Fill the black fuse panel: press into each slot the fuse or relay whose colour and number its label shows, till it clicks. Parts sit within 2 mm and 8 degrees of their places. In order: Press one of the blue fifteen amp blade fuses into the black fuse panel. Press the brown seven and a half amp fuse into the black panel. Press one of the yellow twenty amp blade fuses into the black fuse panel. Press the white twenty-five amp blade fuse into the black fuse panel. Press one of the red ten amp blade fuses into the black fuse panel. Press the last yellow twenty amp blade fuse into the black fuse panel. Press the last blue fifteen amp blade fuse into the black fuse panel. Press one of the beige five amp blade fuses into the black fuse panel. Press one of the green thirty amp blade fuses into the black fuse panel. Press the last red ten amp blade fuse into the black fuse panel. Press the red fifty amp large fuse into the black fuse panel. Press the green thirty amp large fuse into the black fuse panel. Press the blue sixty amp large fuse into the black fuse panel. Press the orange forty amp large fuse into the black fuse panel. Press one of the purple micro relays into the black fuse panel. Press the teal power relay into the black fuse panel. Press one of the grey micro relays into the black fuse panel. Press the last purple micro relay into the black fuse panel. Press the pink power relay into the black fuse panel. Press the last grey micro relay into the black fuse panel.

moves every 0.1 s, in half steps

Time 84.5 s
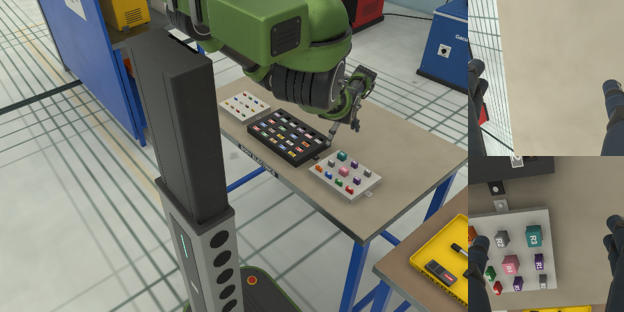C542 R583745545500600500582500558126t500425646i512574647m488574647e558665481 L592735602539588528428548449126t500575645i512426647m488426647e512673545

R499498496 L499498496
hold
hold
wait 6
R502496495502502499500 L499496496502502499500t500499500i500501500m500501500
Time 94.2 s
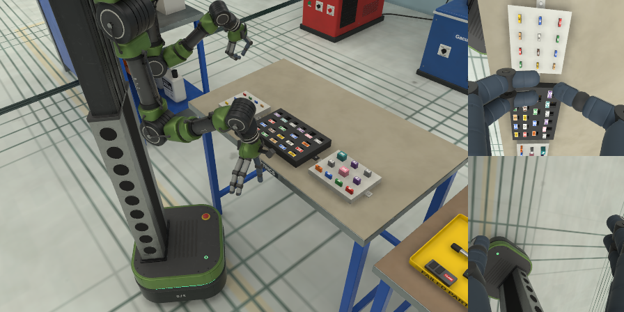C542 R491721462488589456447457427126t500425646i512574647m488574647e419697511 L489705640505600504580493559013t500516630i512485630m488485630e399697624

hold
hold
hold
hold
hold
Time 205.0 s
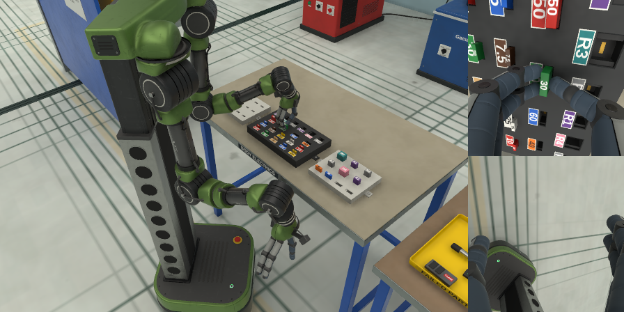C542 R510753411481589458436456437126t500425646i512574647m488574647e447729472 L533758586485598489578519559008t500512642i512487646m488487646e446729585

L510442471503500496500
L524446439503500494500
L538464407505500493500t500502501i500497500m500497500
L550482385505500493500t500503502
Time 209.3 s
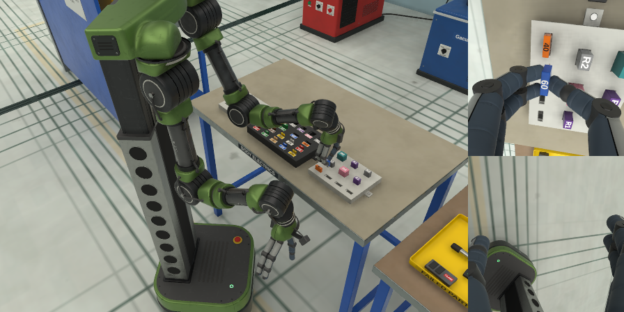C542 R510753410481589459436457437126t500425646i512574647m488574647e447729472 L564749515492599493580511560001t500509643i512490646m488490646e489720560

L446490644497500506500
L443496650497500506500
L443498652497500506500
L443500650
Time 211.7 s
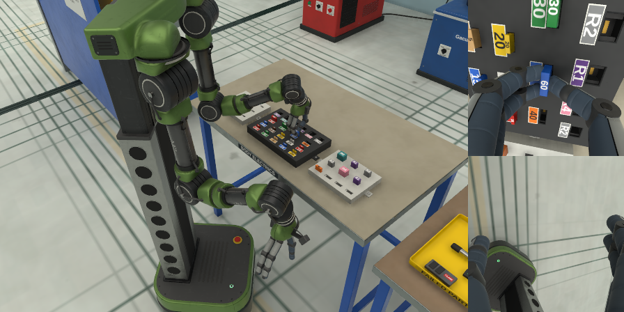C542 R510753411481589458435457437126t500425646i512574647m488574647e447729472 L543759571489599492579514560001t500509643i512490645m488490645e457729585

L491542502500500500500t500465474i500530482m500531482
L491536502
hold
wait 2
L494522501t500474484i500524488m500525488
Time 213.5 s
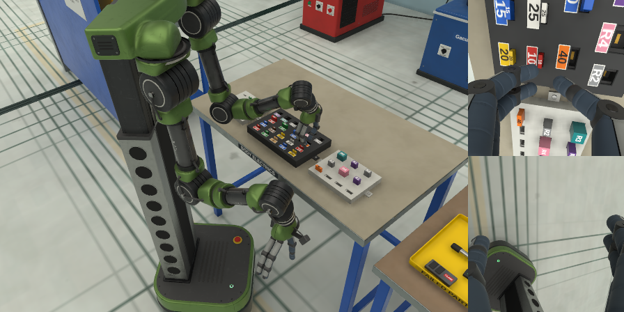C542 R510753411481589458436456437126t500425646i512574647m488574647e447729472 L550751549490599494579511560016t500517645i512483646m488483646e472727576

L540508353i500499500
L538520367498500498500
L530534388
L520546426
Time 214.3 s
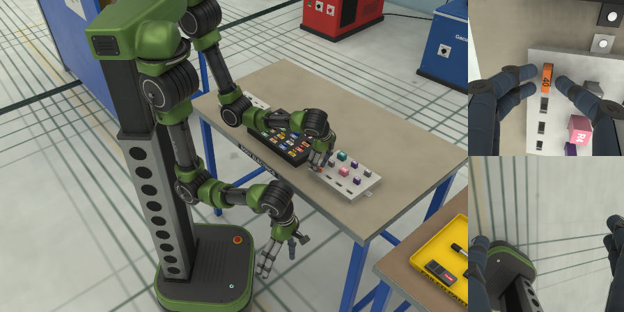C542 R510753411481589458436457437126t500425646i512574647m488574647e447729472 L558761520491599494579511560019t500519645i512482647m488482647e482723564

hold
hold
hold
L497500504
Lt500496500i500504500m500505500
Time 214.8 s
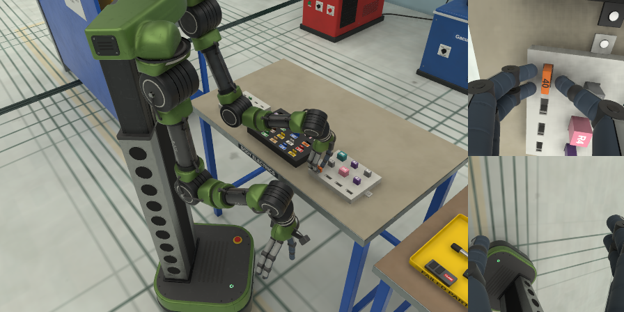C542 R510753410481589458436457437126t500425646i512574647m488574647e447729472 L558761520492599494579511560019t500519645i512482647m488482647e482723564

Li500505500
L500500502t500495500i500505500m500506500
Lt500495500i500505500m500506500
Lt500495500i500505500m500506500
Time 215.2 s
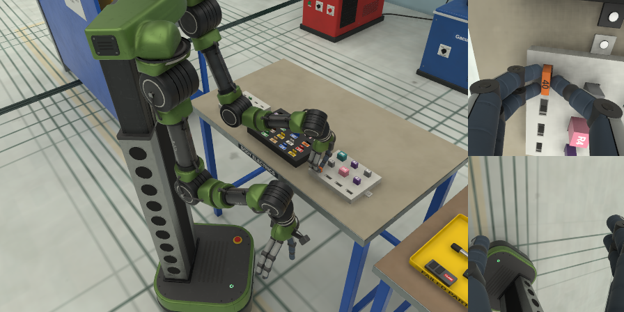C542 R510753411481589458436457437126t500425646i512574647m488574647e447729472 L559761520492599494579511560007t500513645i512488647m488489647e482723564

Lt500495500i500505500m500506500
Lt500493497i500506498m500507497
Lt500477487i500518491m500519490
Lt500465474i500529482m500530481
Lt500462471i500532480m500533479
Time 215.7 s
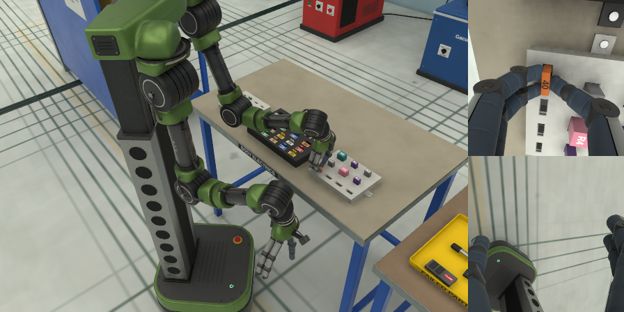C542 R510753411481589458436457437126t500425646i512574647m488574647e447729472 L559761520492599494579511560003t500510645i512490646m488491647e482723564

L498496502i500532480m500534479
L498478502t500464473m500534478
L497458504
L497434514
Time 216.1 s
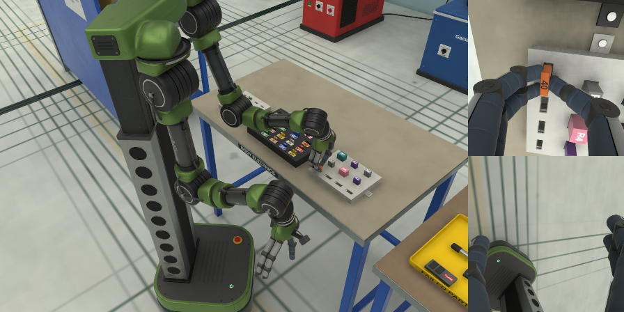C542 R510753411481589458436457437126t500425646i512574647m488574647e447729472 L558759520492599493580511560001t500509644i512490646m488491647e483723564

L494422529
L490432565500500502500
L485454599499500504500
L482476629497500506500
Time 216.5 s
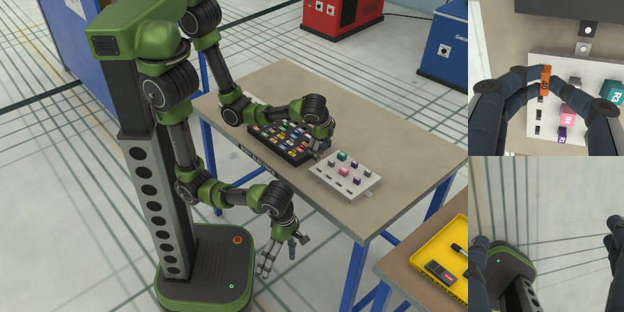C542 R510753410481589459436457437126t500425646i512574647m488574647e447729472 L558749527491599493579511560001t500509644i512490646m488491647e482723566

L481490645497500506500
L480498649497500506500
L481506643497500506500
L483524609
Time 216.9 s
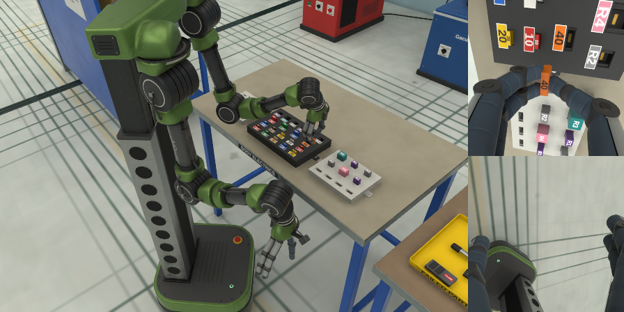C542 R510753411481589458436457437126t500425646i512574647m488574647e447729472 L555748546489599491579514560001t500509644i512490646m488491647e476726576

L489540569
L494538533
hold
hold
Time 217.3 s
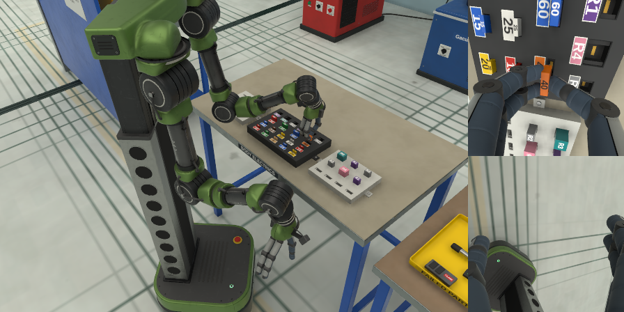C542 R510753411481589458435457437126t500425646i512574647m488574647e447729472 L554753558487599491579516559001t500509644i512490646m488491647e472728579

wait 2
Lt500465474i500533479
L498498500
L498498500501500496500
L496500497503500494500
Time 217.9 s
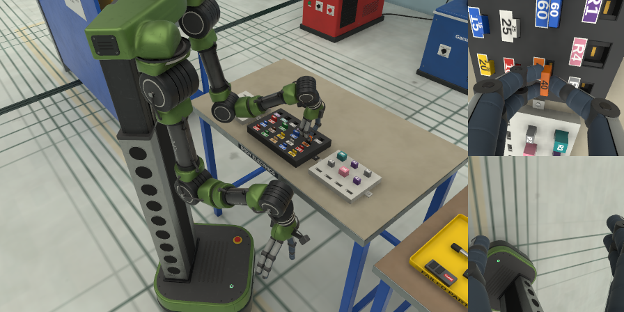C542 R510753411481589458436457437126t500425646i512574647m488574647e447729472 L554754558487599491579516559001t500509644i512490646m488491647e472728579

L496506499
L498514500
L498524502
L496532501
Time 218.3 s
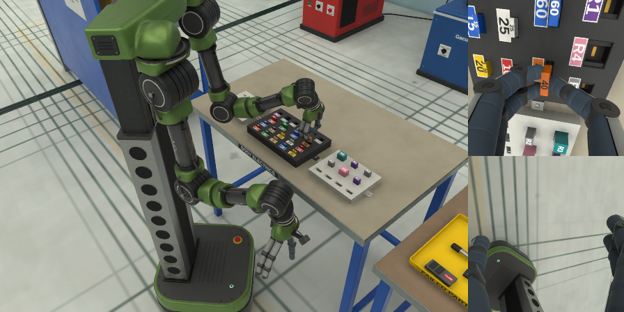C542 R510753411481589458436457437126t500425646i512574647m488574647e447729472 L554755557489599492579513560001t500509644i512490646m488491647e470728579

L496538501
L494542501
L491542502
L491544502t500464473i500532480m500533479
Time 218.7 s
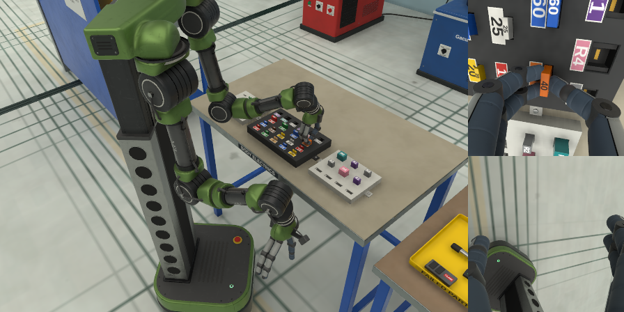C542 R510753411481589458435457437126t500425646i512574647m488574647e447729472 L554759557490599492579513560001t500509643i512491646m488491646e469728580

hold
hold
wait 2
L494522501t500481489i500518492m500519492
L496512501t500501500i500501500m500501500
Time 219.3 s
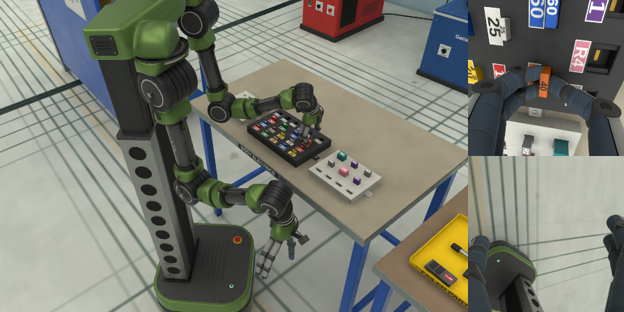C542 R510753411481589458435457437126t500425646i512574647m488574647e447729472 L554759558491599492579512559001t500508642i512490645m488490646e468728580

L498504502t500501500i500499500m500499500
L498496500t500502500i500498500m500497500
L498474500t500503501i500497500m500497500
L501454496t500509502i500493500m500492500
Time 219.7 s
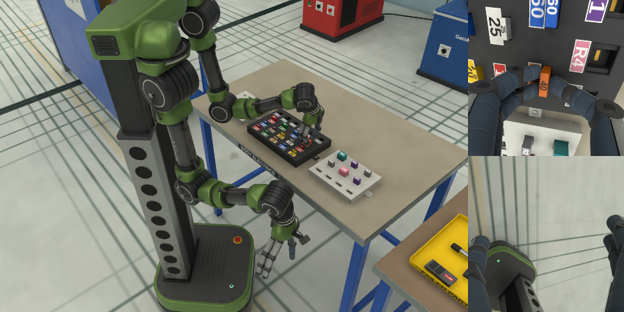C542 R510753411481589458436456437126t500425646i512574647m488574647e447729472 L554759558489599492579513560007t500512642i512487646m488487646e469728580

L525442476500500498500t500511503i500492501m500492501
L550448452t500508503i500494501
L579468429502500498500
L596486412502500498500m500499500
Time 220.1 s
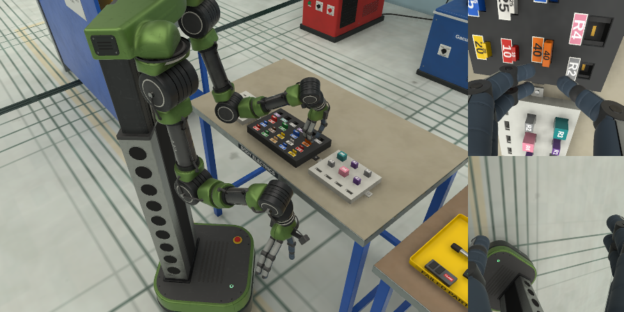C542 R510753411481589458435457437126t500425646i512574647m488574647e447729472 L560751552490599493579512560025t500521645i512480647m488479647e478726576

L606498404
L609502401501500496500
L607504400
L606506402
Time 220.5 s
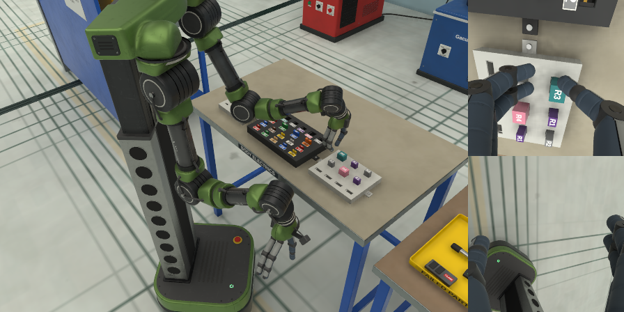C542 R510753411481589458436456437126t500425646i512574647m488574647e447729472 L577751537491599494579511560025t500522646i512480647m488479647e494719566

L599516409
L586528421
L559542446
L532548470
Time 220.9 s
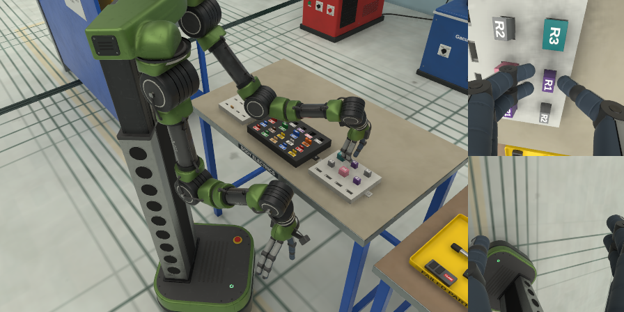C542 R510753410481589458436457437126t500425646i512574647m488574647e447729472 L591755524491599494579511560025t500522646i512480647m488479647e506709557

L510538490
hold
L500508502
hold
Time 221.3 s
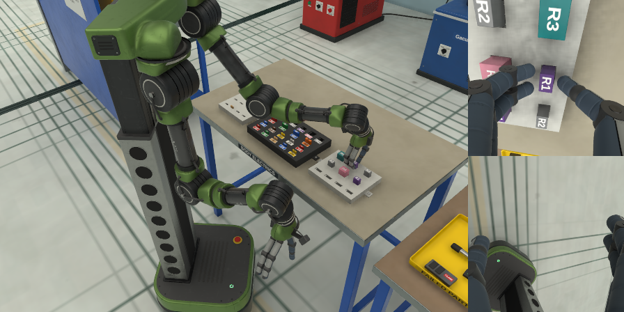C542 R510753411481589458436457437126t500425646i512574647m488574647e447729472 L593760522491599494579511560025t500522646i512480647m488479647e507708556

hold
hold
hold
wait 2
L497498504
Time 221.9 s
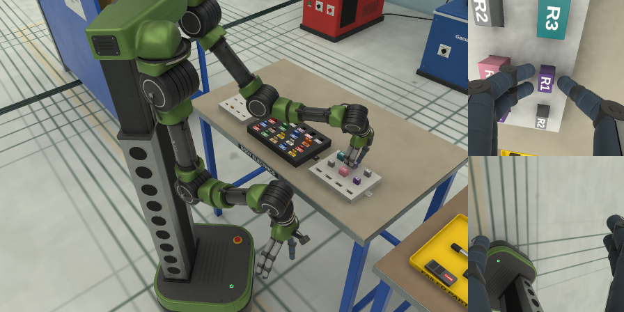C542 R510753411481589458436457437126t500425646i512574647m488574647e447729472 L593760522492599494579511560025t500522646i512480647m488479647e507708556

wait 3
L498500502
Lt500495500i500504500m500504500
Lt500494500i500505500m500505500
Lt500494500i500505500m500505500
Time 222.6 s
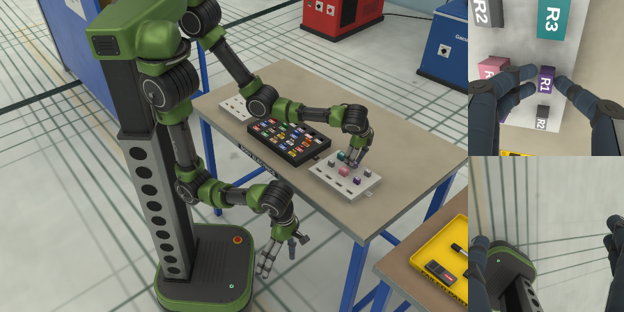C542 R510753411481589458436457437126t500425646i512574647m488574647e447729472 L593760522492599494579511560019t500518646i512482647m488482647e507708557

Lt500494500i500505500m500505500
Lt500494500i500505500m500505500
Lt500499500i500501500m500502500
Lt500484492i500513495m500512495
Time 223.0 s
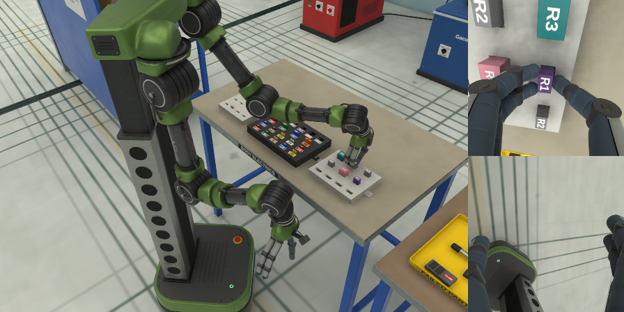C542 R510753411481589458436457437126t500425646i512574647m488574647e447729472 L593760522492599494579511560012t500515646i512485647m488485647e507708557

Lt500469480i500525487m500525487
L498496502t500460469i500534480m500533480
L498478502t500462472
L497456504i500534480m500534481
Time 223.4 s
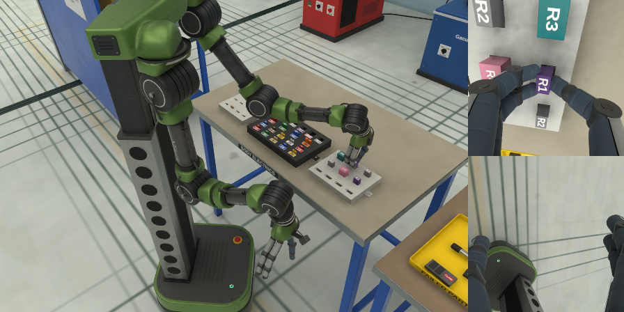C542 R510753411481589458436457437126t500425646i512574647m488574647e447729472 L593759522492599494579511560008t500511644i512486646m488485646e507708557

L492432511t500464474
L483420523
L463430554500500502500
L441452584497500504500
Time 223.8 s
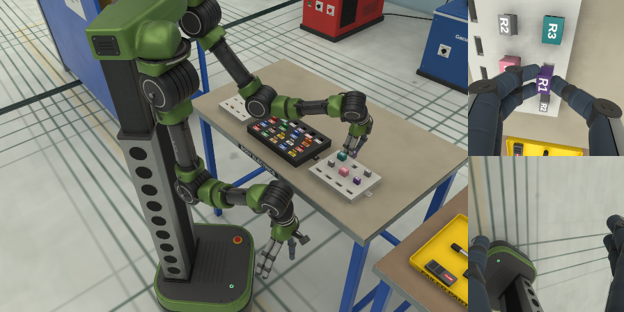C542 R510753410481589459436457437126t500425646i512574647m488574647e447729472 L590748526492599493579511560008t500511644i512486646m488486646e506709558

L422474609497500506500
L414488622497500507500
L411494628497500507500
L408498629497500507500
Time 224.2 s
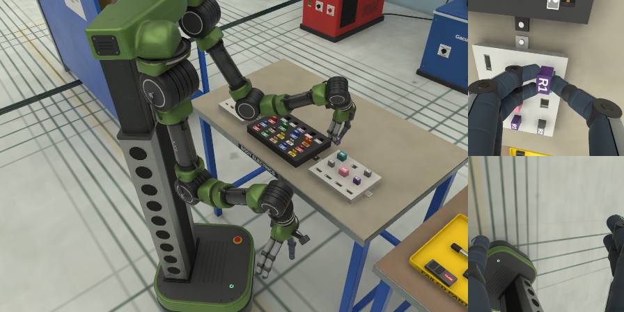C542 R510753411481589458435457437126t500425646i512574647m488574647e447729472 L577746545489599491579514560008t500511644i512486646m488486646e496718568

L408500629
L408500629
L408500629
L406498629
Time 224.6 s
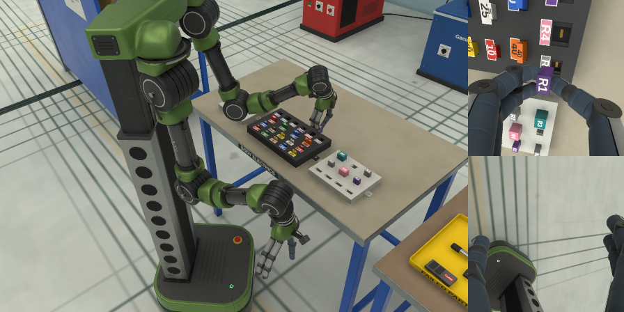C542 R510753411481589458435457437126t500425646i512574647m488574647e447729472 L564746564487599490579516560008t500511644i512486646m488486646e483725577

L406498629
L406498629
L408500629
L409500627
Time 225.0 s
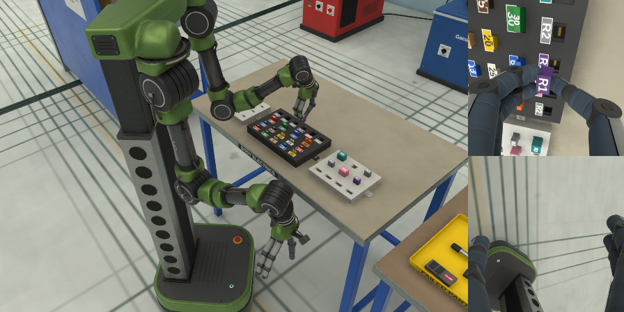C542 R510753411481589458435457437126t500425646i512574647m488574647e447729472 L550746585487599490579516560008t500511644i512486646m488486646e469728584

L409500627
L409500625t500464475i500535479m500534480
L412506622
L417514613
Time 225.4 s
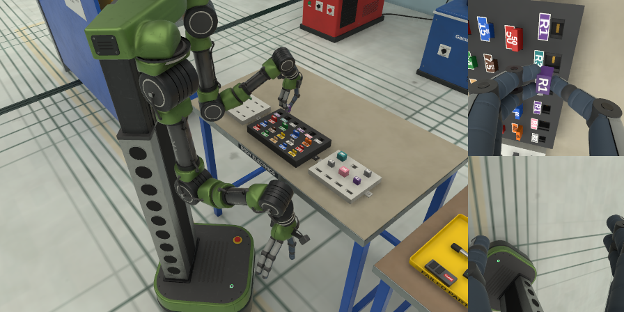C542 R510753411481589458435457437126t500425646i512574647m488574647e447729472 L538746602487599490579517560008t500511644i512486646m488486646e456729585

L440532582
L462544548
L482540519
hold
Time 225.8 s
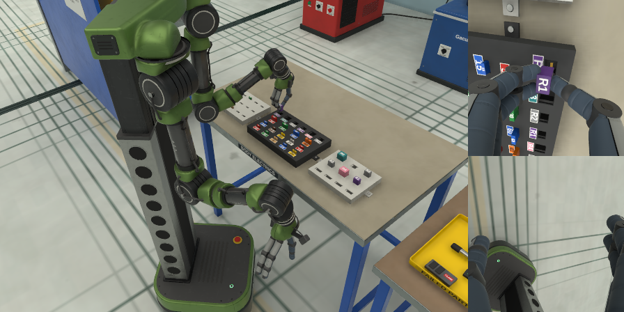C542 R510753411481589458435457437126t500425646i512574647m488574647e447729472 L530752612487599490579517559008t500511644i512486646m488486646e449729583

L498510502
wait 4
Lt500465476m500535479
hold
hold
L500500500
L502502500498502498500
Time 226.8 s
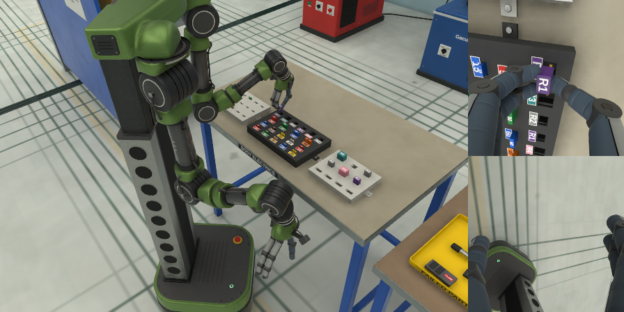C542 R510753411481589458436456437126t500425646i512574647m488574647e447729472 L530753612487599491579516560008t500511644i512486646m488486646e448729583

L502506500
L500514500
L498522500
L496530499
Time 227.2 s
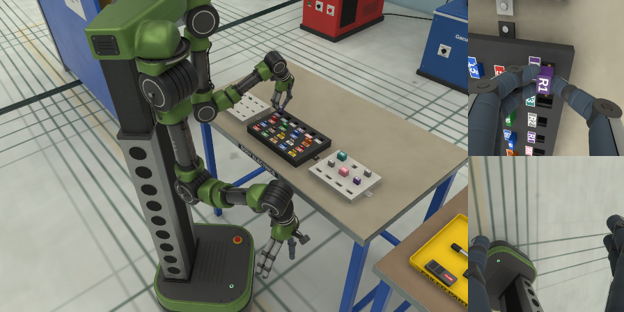C542 R510753411481589458436456437126t500425646i512574647m488574647e447729472 L531755612487599490579516559008t500511644i512486646m488486646e448729582

L494536499
L494538499
L494540499
L494542499t500463473i500533482m500533482
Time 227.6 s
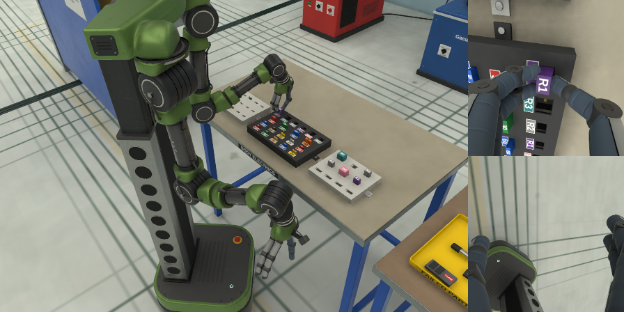C542 R510753410481589459435457437126t500425646i512574647m488574647e447729472 L531758612488599490579515559008t500511644i512486646m488486646e446729582

L494536497
L493536497
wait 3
L494524497t500480490i500518493m500518493
L496512499t500500501i500501500m500501500
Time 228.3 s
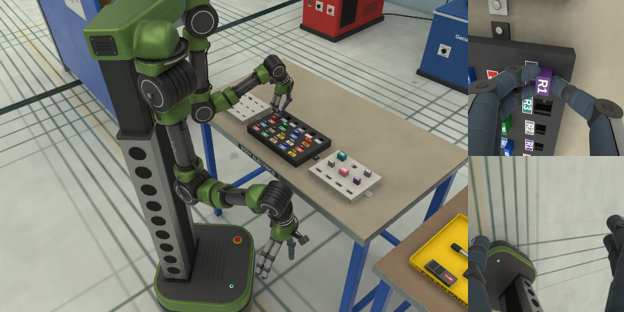C542 R510753410481589459435457437126t500425646i512574647m488574647e447729472 L531758612489599491579515559008t500511643i512485646m488485646e446729582

L498506500t500501500i500499500m500499500
L498496500500500502500t500503500i500498500m500498500
L498472500t500504500i500498500m500498500
L501452494t500510501i500493500m500493500
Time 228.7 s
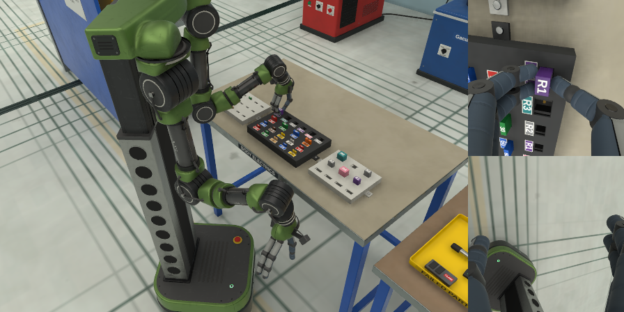C542 R510753411481589458436456437126t500425646i512574647m488574647e447729472 L531758612487599490579516559015t500514643i512482646m488482646e446729582

L515440474502500498500t500512502i500493500m500493500
L534444448503500496500t500509502
L554464419503500496500
L568482397503500494500
